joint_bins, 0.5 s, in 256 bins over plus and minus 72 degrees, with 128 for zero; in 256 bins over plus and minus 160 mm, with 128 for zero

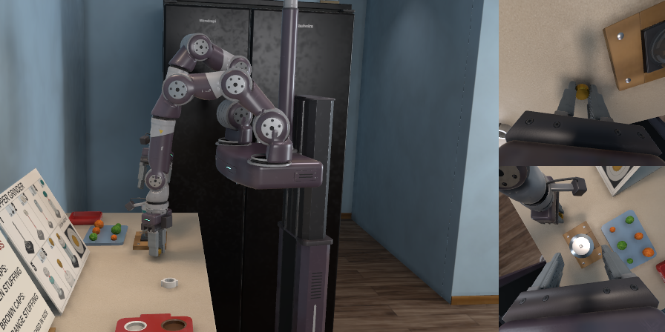R joints -10 1 51 109 81 18 51, 368 -70 1065, 19 34 -92, 87 -50 0, 72. L joints -17 42 42 89 2 7 153, 377 89 901, -1 0 -100, -68 -74 1, 25. Torso joints 869. Base. Camera 608 1653 1456, -31 -93 -18, -95 31 4

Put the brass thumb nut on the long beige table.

129 128 128 128 127 128 128 195 128 129 128 127 128 128 128 34 128 128 128 128
